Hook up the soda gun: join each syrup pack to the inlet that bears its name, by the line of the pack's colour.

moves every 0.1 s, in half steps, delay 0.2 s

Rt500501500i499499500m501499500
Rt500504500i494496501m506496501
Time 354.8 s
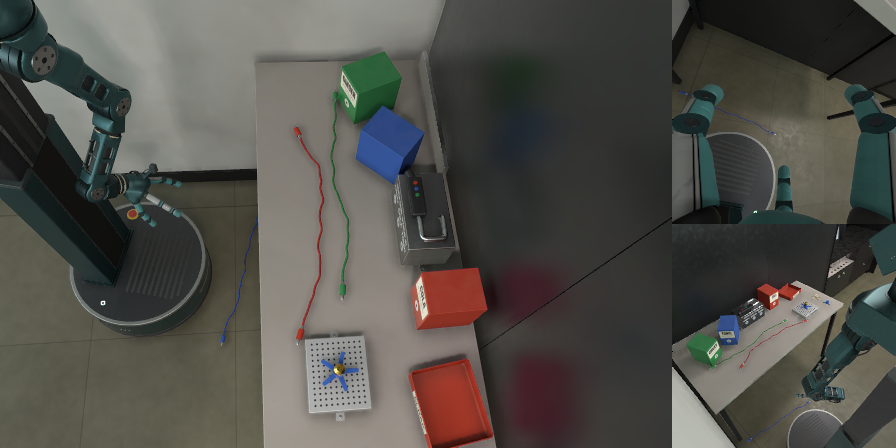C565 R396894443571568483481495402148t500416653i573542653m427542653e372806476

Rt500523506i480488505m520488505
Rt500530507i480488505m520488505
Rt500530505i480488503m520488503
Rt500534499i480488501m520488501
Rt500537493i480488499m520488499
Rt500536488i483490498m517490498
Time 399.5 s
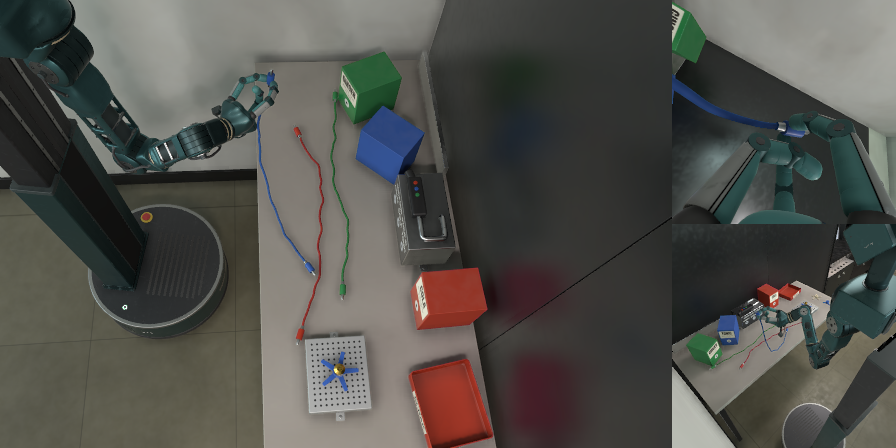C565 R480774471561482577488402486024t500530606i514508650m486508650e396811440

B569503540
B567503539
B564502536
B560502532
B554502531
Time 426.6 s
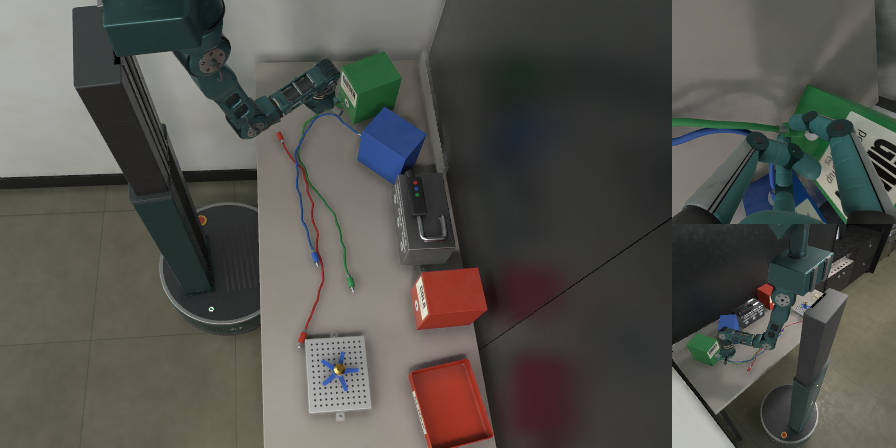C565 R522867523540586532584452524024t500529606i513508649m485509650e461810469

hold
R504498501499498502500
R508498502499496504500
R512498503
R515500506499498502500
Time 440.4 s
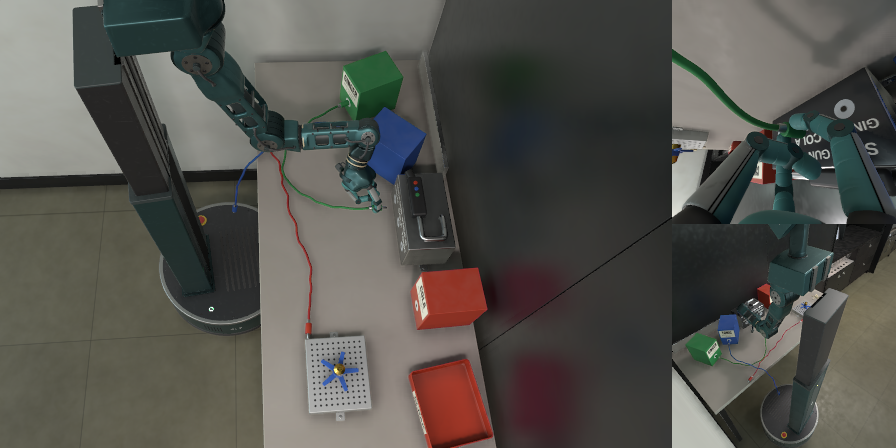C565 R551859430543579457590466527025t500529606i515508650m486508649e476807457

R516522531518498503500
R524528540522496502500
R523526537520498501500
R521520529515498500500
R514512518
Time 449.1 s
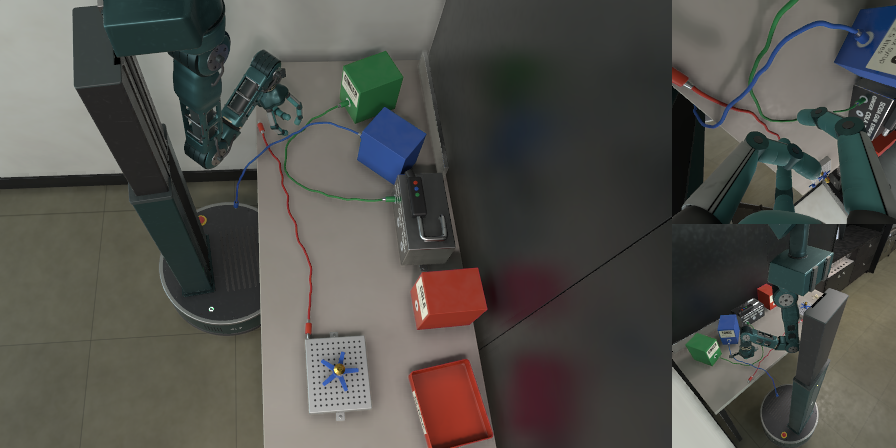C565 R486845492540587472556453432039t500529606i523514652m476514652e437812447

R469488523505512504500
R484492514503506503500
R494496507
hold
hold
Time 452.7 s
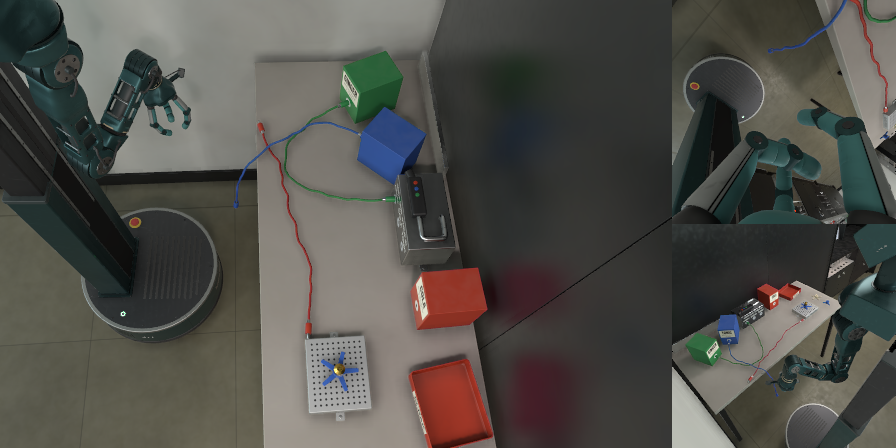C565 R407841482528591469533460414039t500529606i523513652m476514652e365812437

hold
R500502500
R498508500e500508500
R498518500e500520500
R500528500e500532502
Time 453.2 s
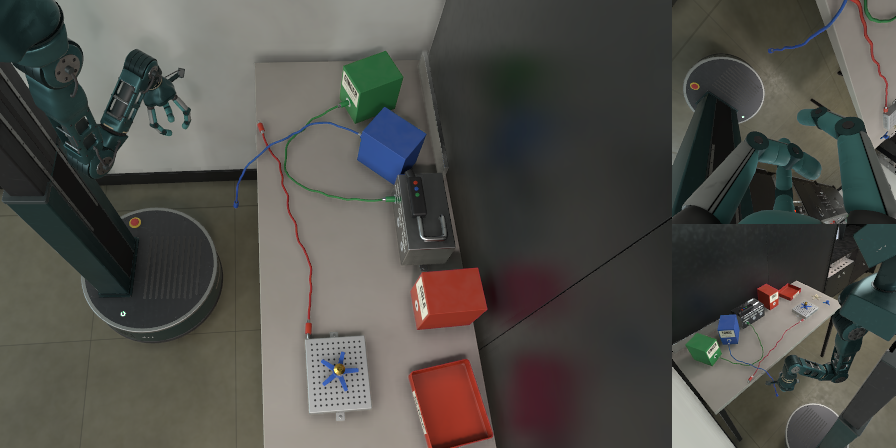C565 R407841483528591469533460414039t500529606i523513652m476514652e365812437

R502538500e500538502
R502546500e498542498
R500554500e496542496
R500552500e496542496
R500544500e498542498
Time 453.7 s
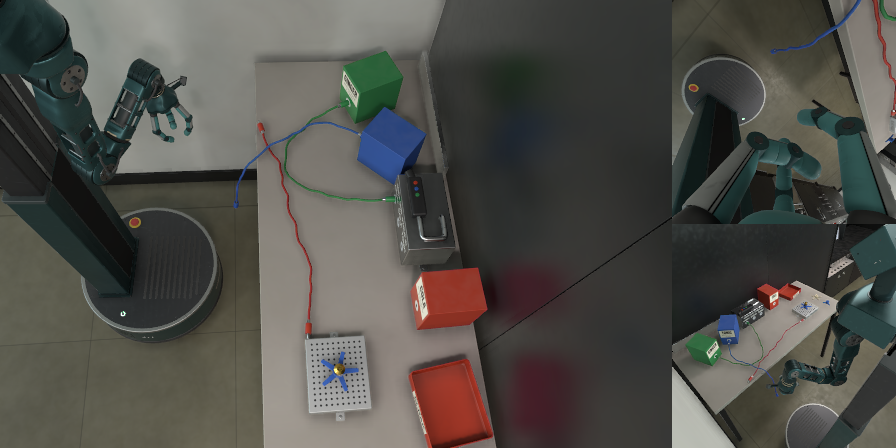C565 R407851483528591469533460414039t500529606i523514652m476514652e365820437

R500540500e500540500
R500540500e500542500
R500540500e500542500
R500540500e500542500
R500542500e500542500
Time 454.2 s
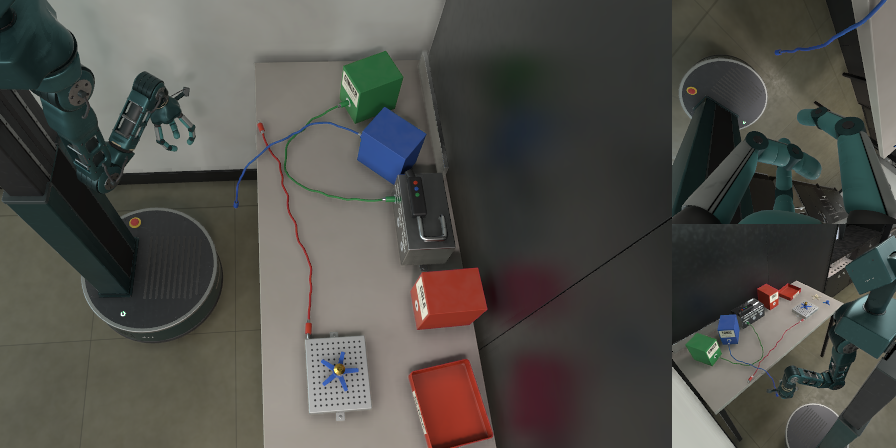C565 R407863483528591469533460414039t500529606i523514652m476514652e364831436

R500540500e500542500
R500538500e500542500
R500540500e500542500
R500544500e500542500
R500542500e500542500
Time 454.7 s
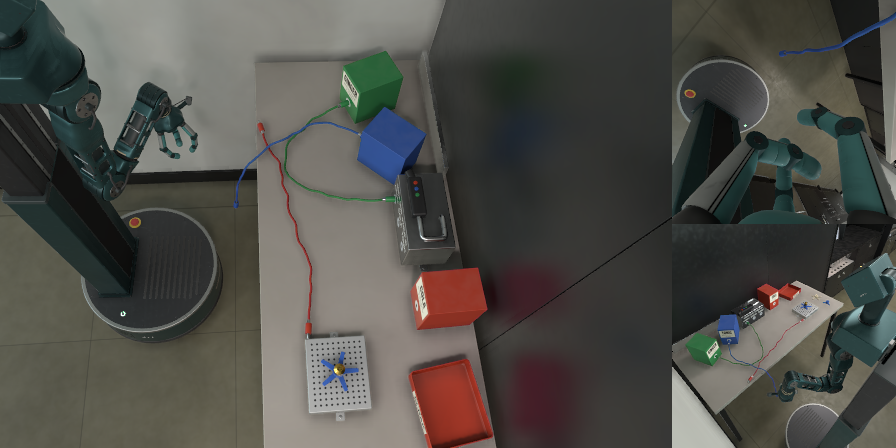C565 R407873483528591469533460414039t500529606i523513652m476514652e365842436

R500540500e500542500
R500540500e500542500
R500540500e500542500
R500542500e500542500
R500542500e500542500
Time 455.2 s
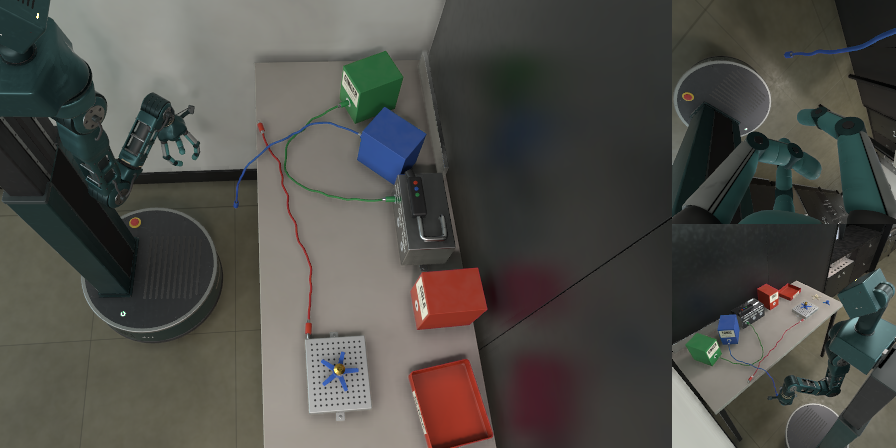C565 R407885483528591469533460414039t500529606i523513652m476514652e365854436

R500540500e500542500
R500540500e500542500
R500540500e500542500
R500536500e502542502
R500526500e503540506
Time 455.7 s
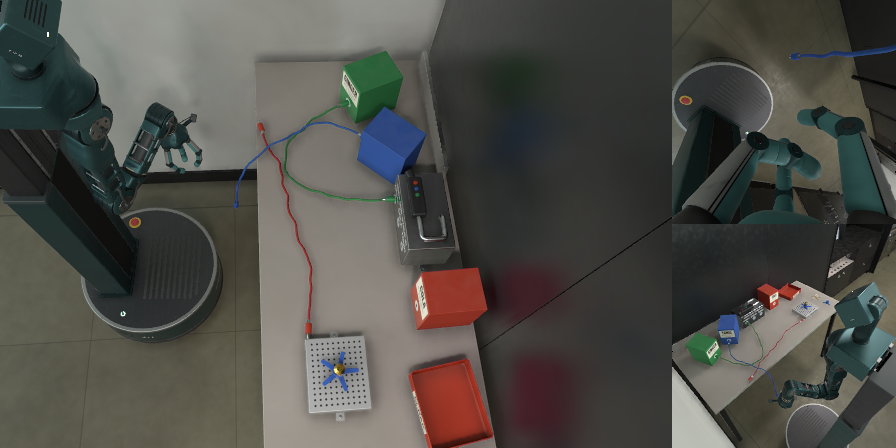C565 R407896483528591469533460414039t500529606i523513652m476514652e365865436

R500516500e504526504
hold
hold
hold
hold
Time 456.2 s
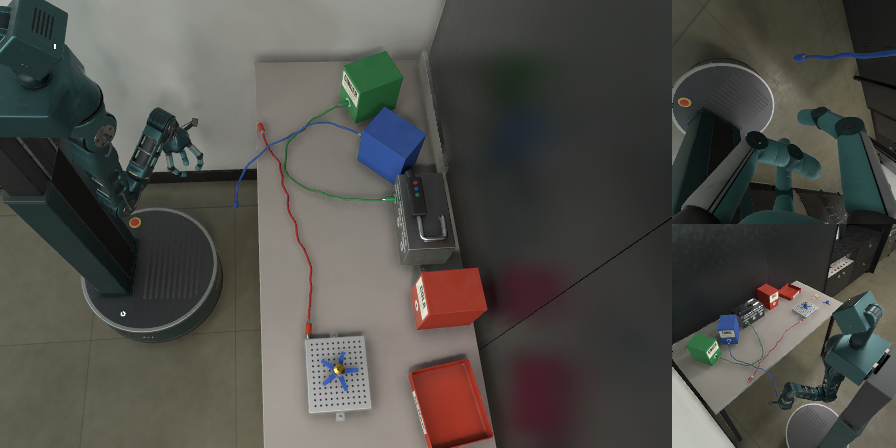C565 R407900483528591469533460414039t500529606i523513652m476514652e365873437

hold
R502502498504500502500
R507504495508500505500
R511508489511498509500
R515514485517498514500
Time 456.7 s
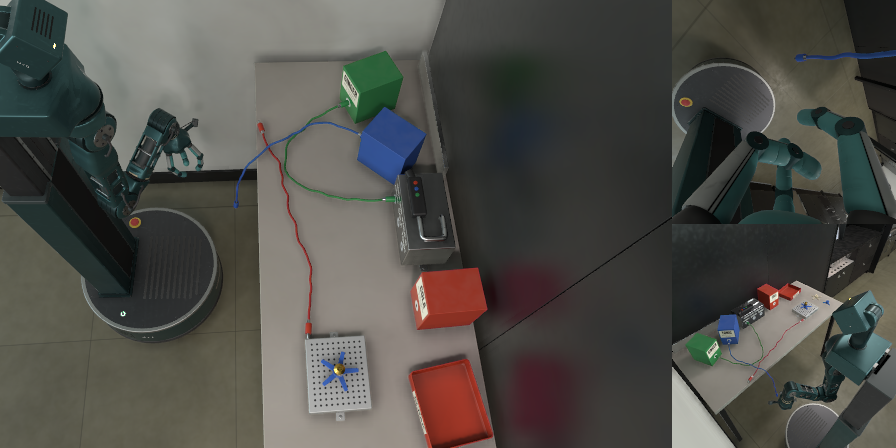C565 R407901482527592470533462414039t500529606i523513652m476514652e365872437

R520518480524498518500
R524522478530498519500
R524524478535500517500
R522526476535502515500
R518528476535504511500
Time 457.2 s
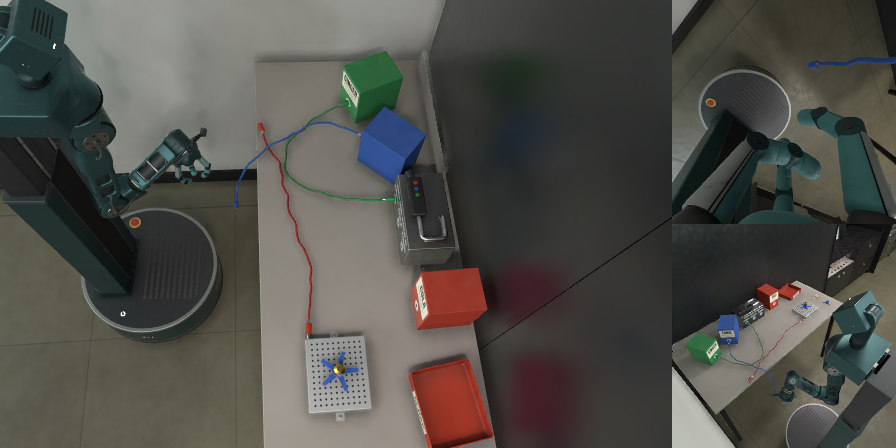C565 R412905478514599491539486409039t500529606i523513652m476514652e359872437

R516532477535506509500
R514534479536510505500
R512536479536512503500
R508536479534516501500
R508536481532518501500
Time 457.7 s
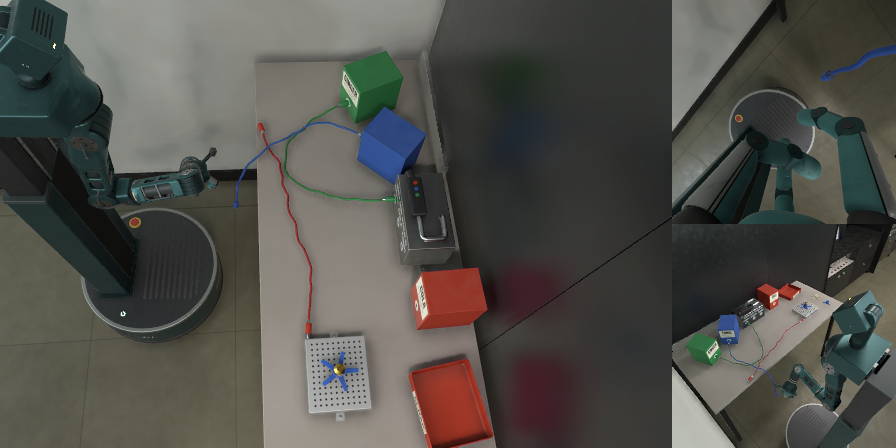C565 R416913474505597523533520408039t500529606i523513652m476514652e354871443

R509534485530522501500
R511534485528524499500
R513534487526526500500
R517532490524528502500
R521532492524530502500
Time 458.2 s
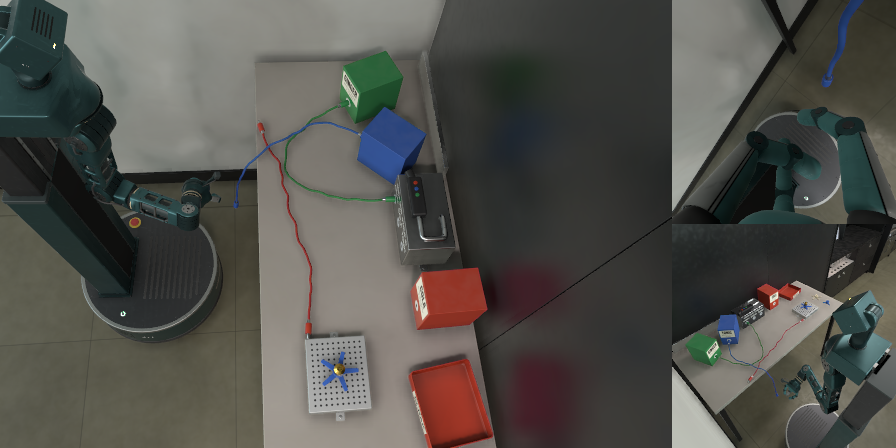C565 R419922470512586549516547413039t500529606i523514652m476514652e354871450

R521532494522530504500
R523530494522530506500
R525528492522530506500
R525528492522532506500
R525530492521532508500
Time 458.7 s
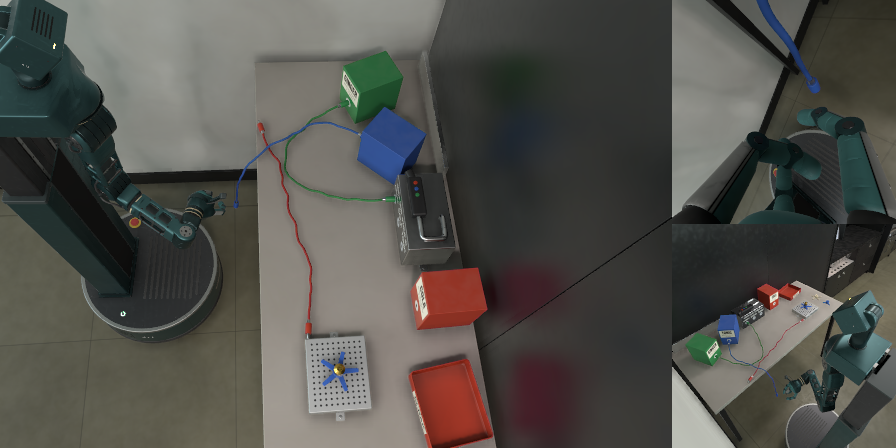C565 R425930468524575562492565425039t500529606i523514652m476514652e358872451

R525528492521530508500
R523526490519530508500
R521524492519528508500
R519522492517526508500
R517518494514522505500
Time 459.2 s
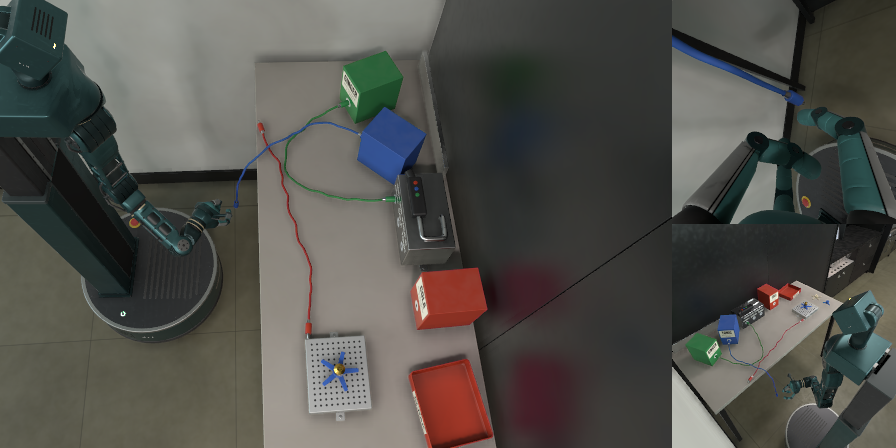C565 R431937466537564567468577445039t500529606i523514652m476514652e363872449

R513514493510516505500
R508508497508510503500
R504506498506506503500
hold
R500500498500502500500
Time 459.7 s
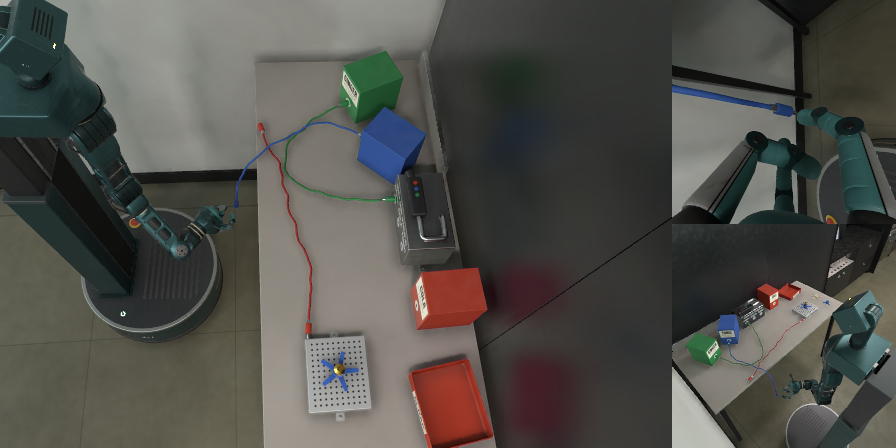C565 R435941465545558568457581459039t500529606i523513652m476514652e367873446

hold
hold
hold
R505502509498500500500
R510504517496498500500
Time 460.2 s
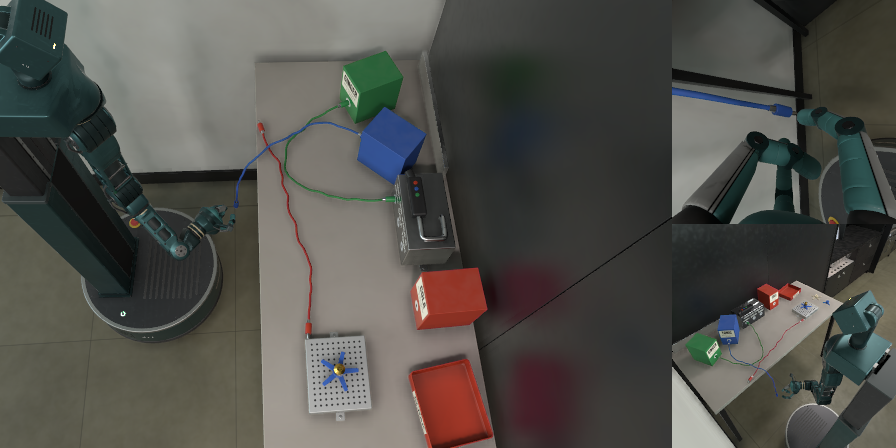C565 R435941465546558568457581460039t500529606i523513652m476514652e367873446

R517506528492498497500
R523508532492498497500
R521508532
R518506524498500500500
R513502515
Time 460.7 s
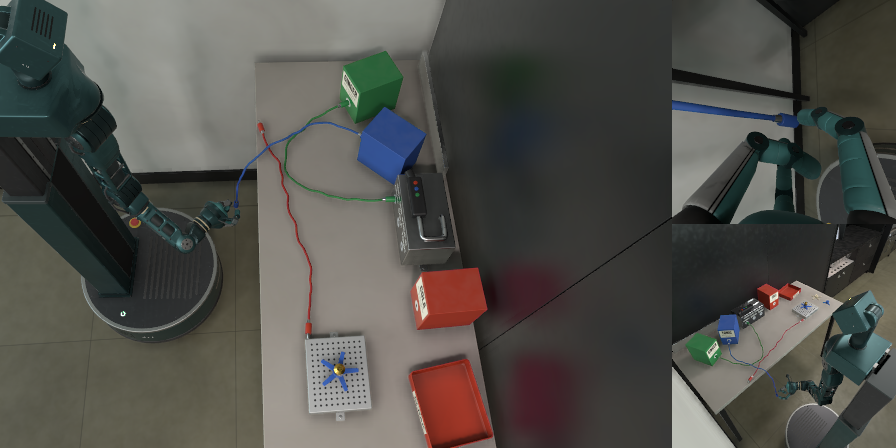C565 R439943471545561565458579456039t500529606i523513652m476514652e366873446

R507500509
R504500504
hold
hold
hold
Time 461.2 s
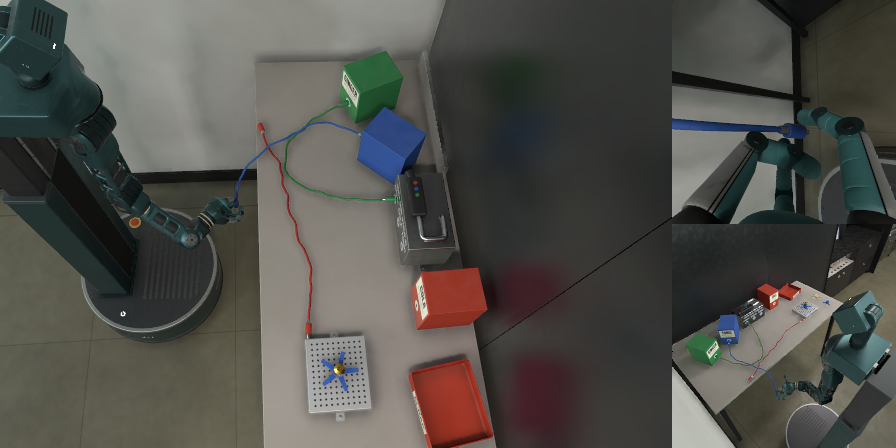C565 R442943474546561565458579455039t500529606i523513652m476514652e367873445

Ri492495501m508495501
Ri484491493m517490492
Ri483490491m518490491
Ri483490490m517490490
Ri484490489m517490489
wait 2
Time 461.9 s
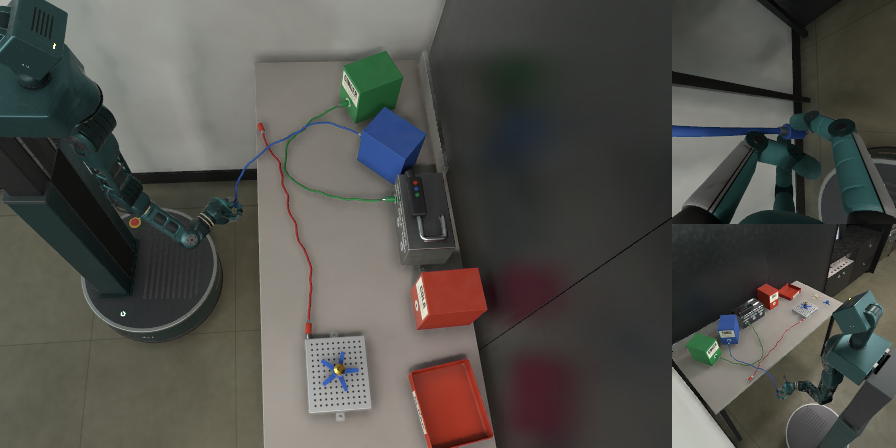C565 R442943474546561565458579455025t500529606i514508649m485509650e367873445

hold
hold
R500498496496500500500
R499494492492498501500
R500488484486494503500
R498482476482492502500
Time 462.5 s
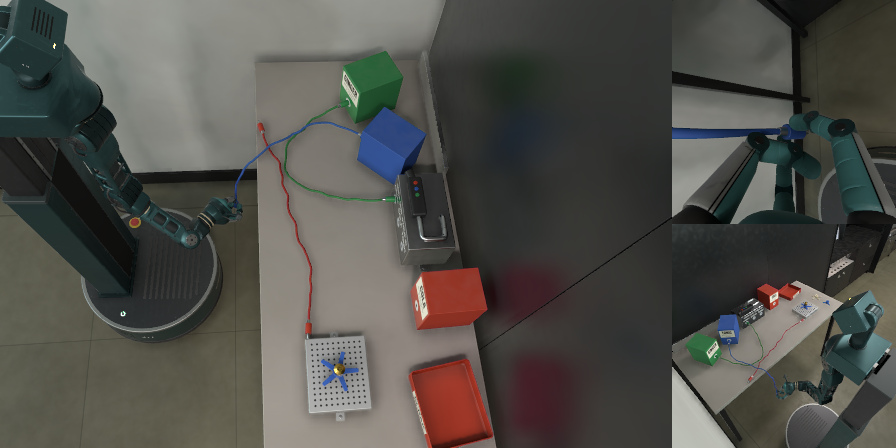C565 R442943473546561564458579455025t500529606i514508649m485508649e367873445

R497476468476490504500
R498472462469488505500
R498470458465486507500
R498468458465486507500
R496468457465486507500
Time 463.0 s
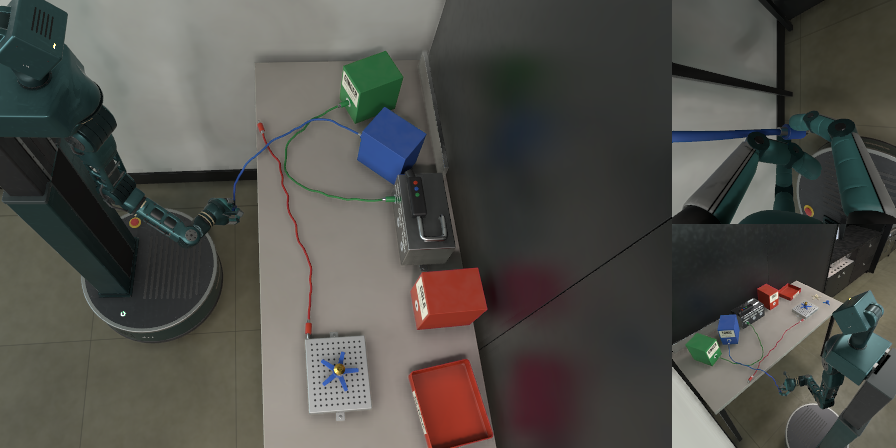C565 R441938466539574554460567437025t500529606i514508649m485508649e361872448

R498470456465488505500
R498470456465486505500
R498470458465486507500
R498470458465486507500
R498470458465486507500
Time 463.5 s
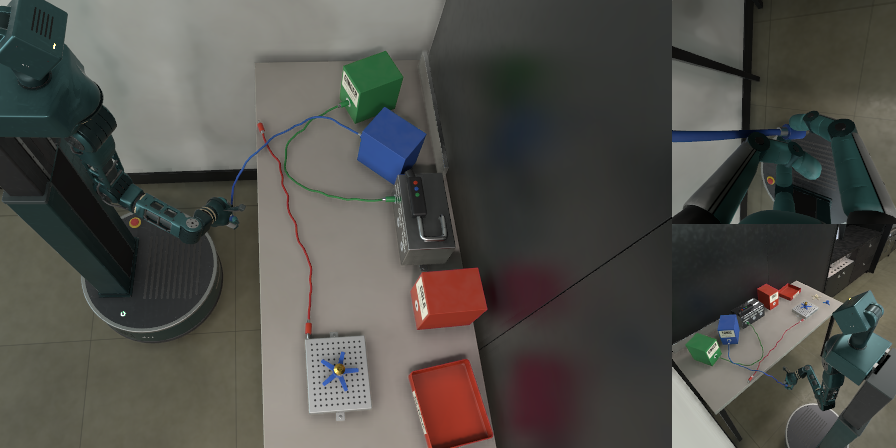C565 R440931454529590532467541415025t500529606i514508649m485508649e359872449

R498470458465486507500
R496470457465486507500
R496470457467488507500
R498472458467488507500
R498474460467486507500
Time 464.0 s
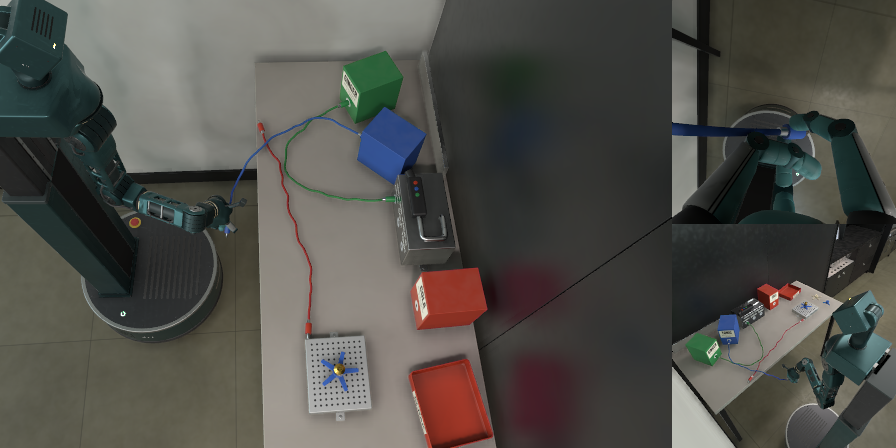C565 R439923441521598505477510403025t500529606i514508649m485508649e362872447

R497476464469488507500
R499478470473490507500
R498482476479492506500
R498490484486494503500
R499494490492496501500
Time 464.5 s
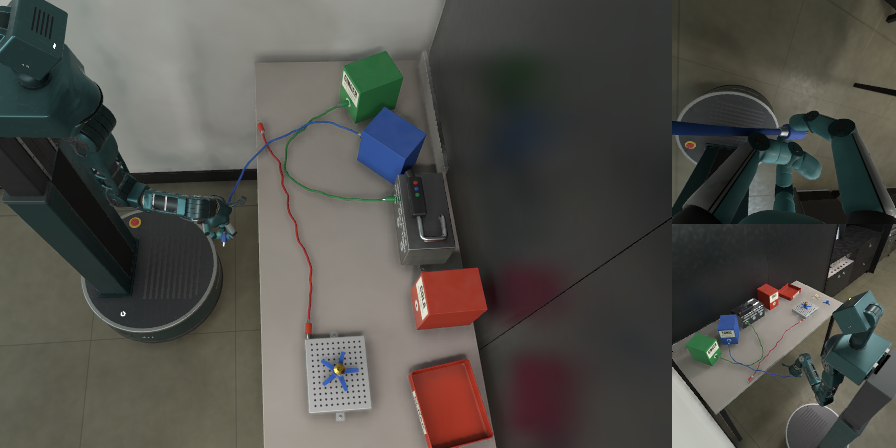C565 R438916431516596479487481403025t500529606i514508649m486508649e366873445

R498498496496498502500
hold
hold
hold
hold
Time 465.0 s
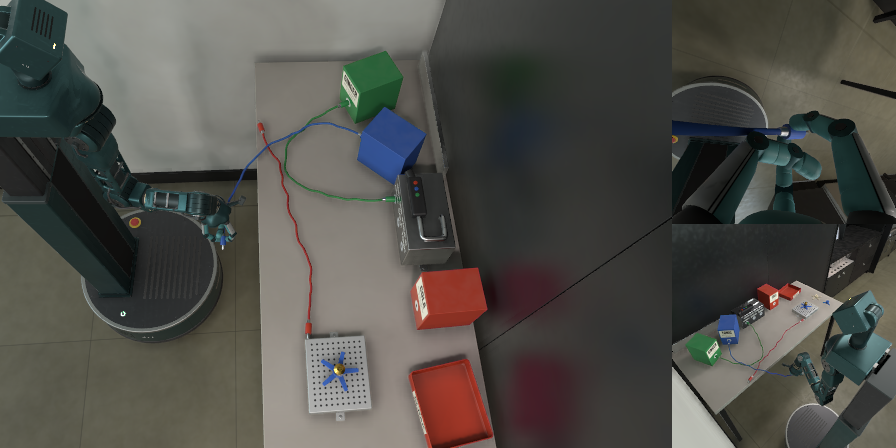C565 R438914428515595472491474404025t500529606i514508649m486508649e367873445

R500496500
R500486500e500488500
R500476500e500474500
R500468500e500464500
R500460500e500460500
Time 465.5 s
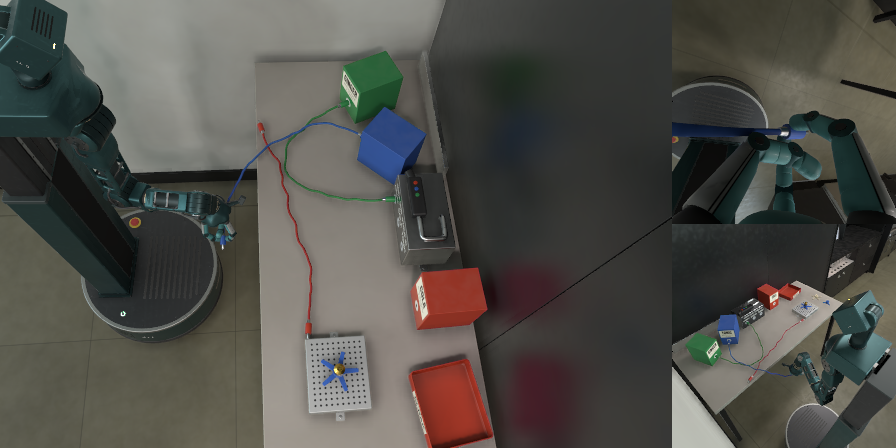C565 R438913428515595472491474404025t500529606i514508649m486508649e367872445

R500450500e502458500
R500446500e504458498
R500452500e502458500
R500458500e500458500
R500460500e500458500
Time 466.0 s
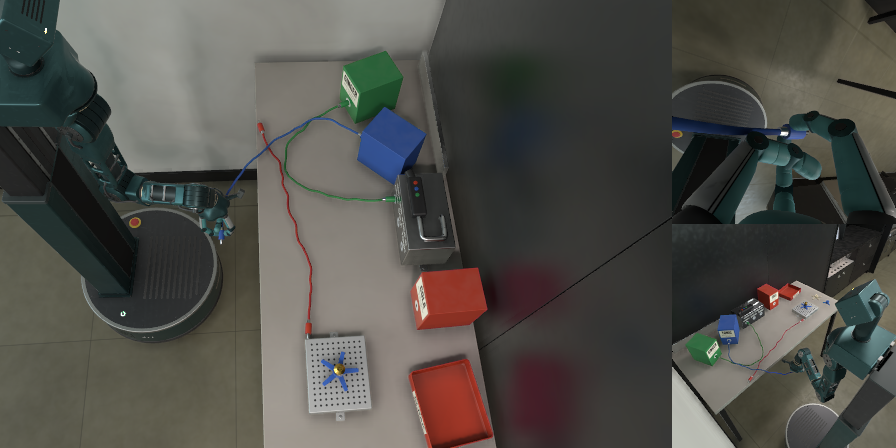C565 R438901428515595472491474404025t500529606i514508649m486508649e367862445

R500458500e500458500
R500458500e500458500
R500458500e500458500
R500460500e500458500
R500458500e500458500
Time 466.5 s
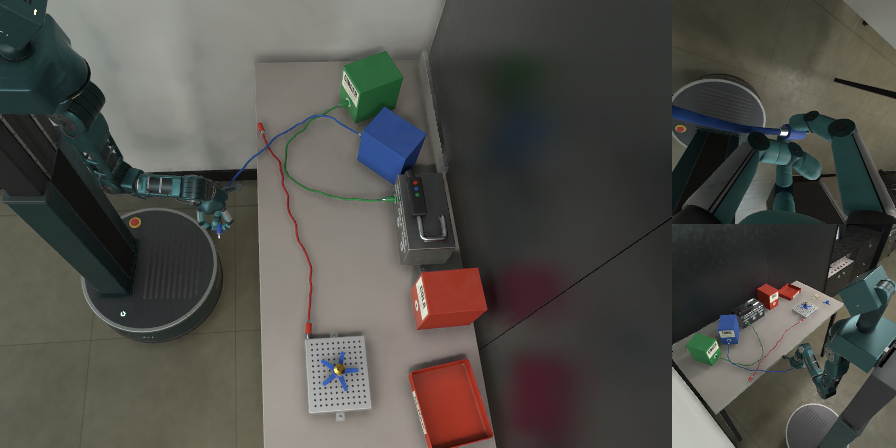C565 R438890428515595472491474404025t500529606i514508649m486508649e367851445

R500458500e500458500
R500456500e500458500
R500460500e500458500
R500458500e500458500
R500458500e500458500
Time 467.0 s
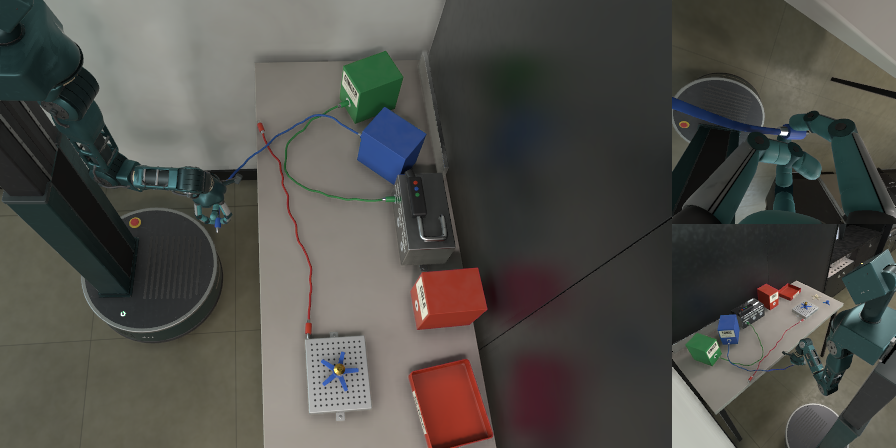C565 R438879428515595472491474404025t500529606i514508649m486508649e367839445

R500458500e500458500
R500460500e500458500
R500460500e500458500
R500460500e500458500
R500460500e500458500
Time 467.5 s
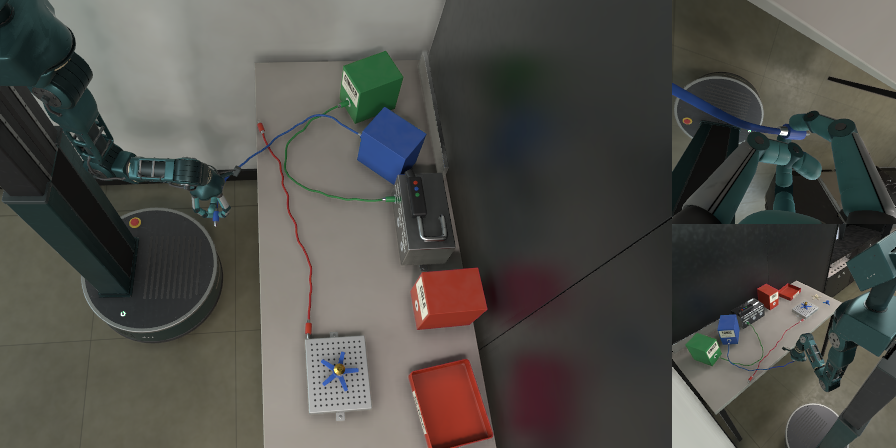C565 R438868428515595472491474404025t500529606i514508649m486508649e367828445

R500458500e500458500
R500460500e500458500
R500468500e498458502
R500478500e496468502
Re498484500
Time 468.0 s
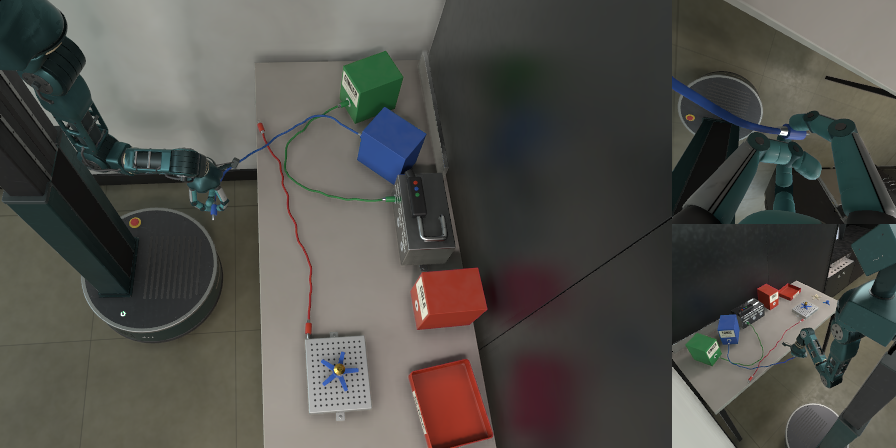C565 R438857428515595472491474404025t500529606i514508649m486508649e367817445

R500496500
hold
hold
hold
B501500499
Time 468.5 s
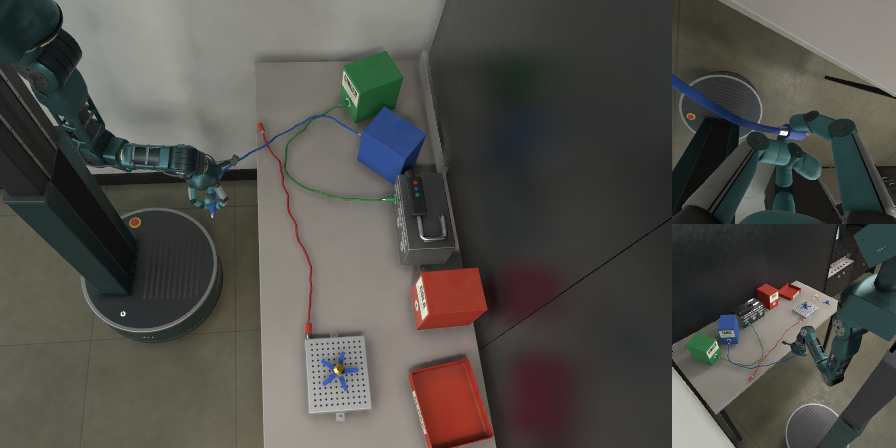C565 R438854428515595472491474404025t500529606i514508649m486508649e367813445

B506500495
B516500488
B527499478
B538499470
B547499464
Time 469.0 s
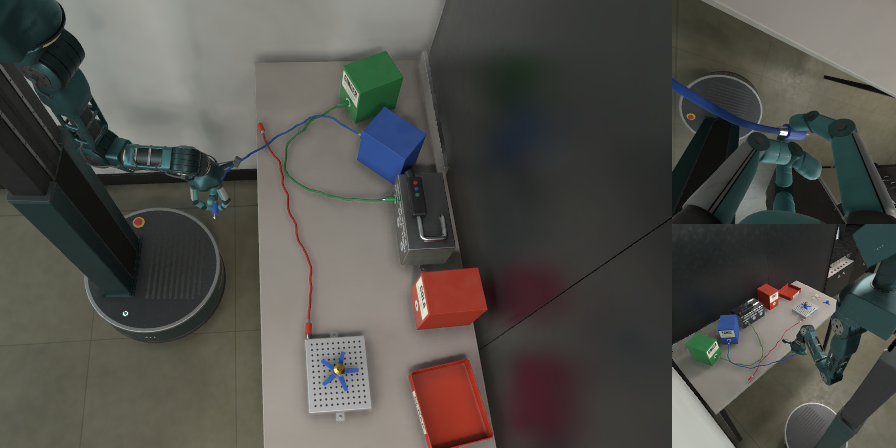C565 R441854426515595472488474404025t500529606i514508649m486508649e370813445

R506502498 B555498459
B561497451
B565497448
B568497448
B569497447
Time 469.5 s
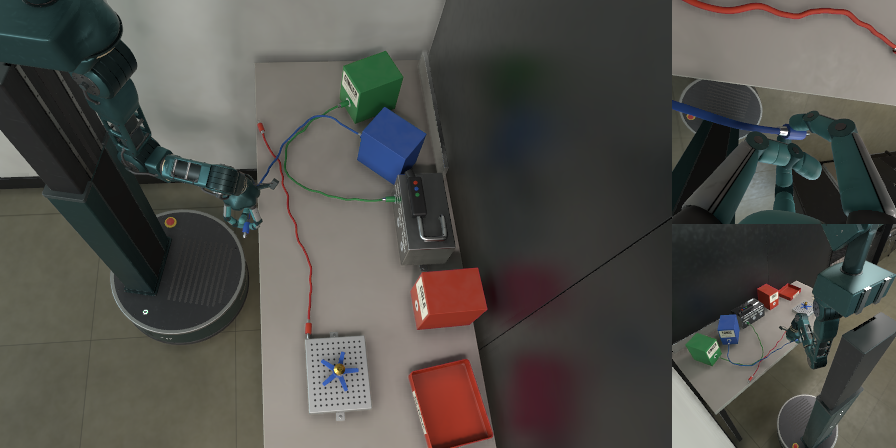C565 R465854411510595470474473407025t500529606i514508649m486508649e395813441

B568497446
R500500498 B565497448
B560497452
B555497457
B548498464
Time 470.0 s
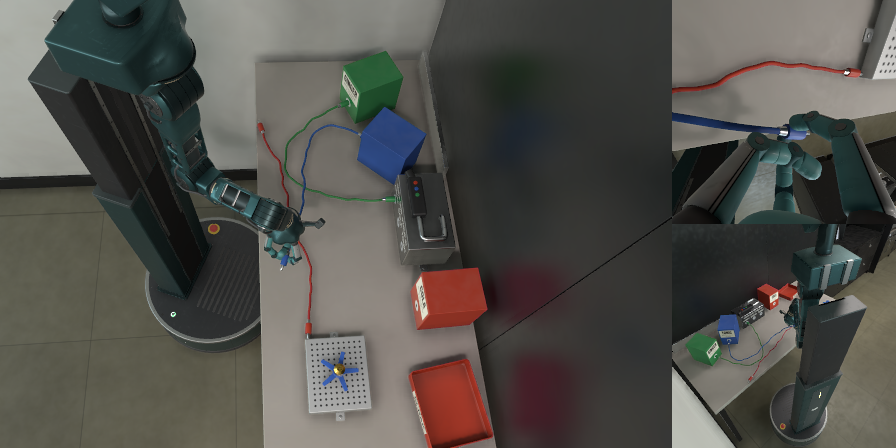C565 R493854387504595469457473414025t500529606i514508649m485508649e429813430

B538498472
B528499479
R497498503 B517499487
hold
hold
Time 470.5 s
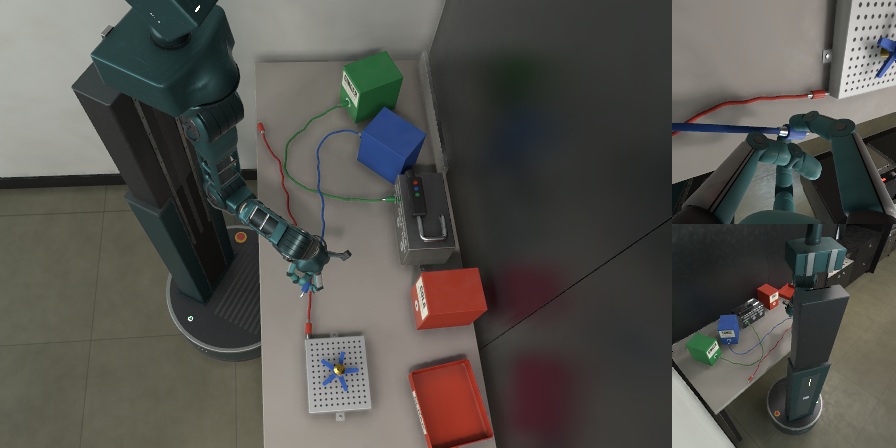C565 R506854370500595469447474419025t500529606i514508649m485508649e450813419

hold
hold
hold
hold
R502500499
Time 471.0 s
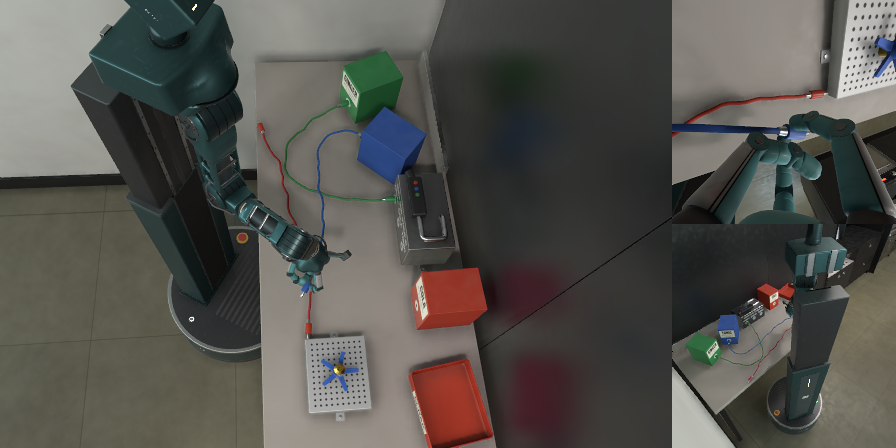C565 R506854370501595468447474420025t500529606i514508649m485508649e452813418

hold
hold
hold
hold
hold
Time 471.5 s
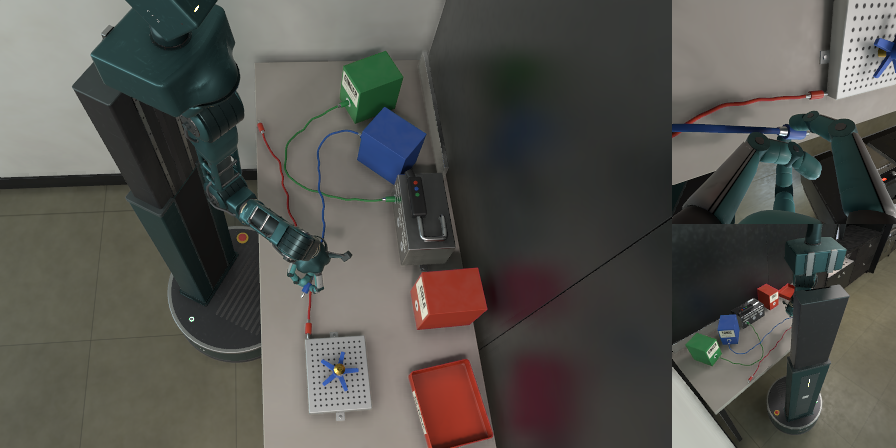C565 R506854370500595468447474420025t500529606i514508649m485508649e452813418

R504500500498496501500
R507500501496492502500
R512500504494486502500
R519502505493478503500
R527502508490470502500
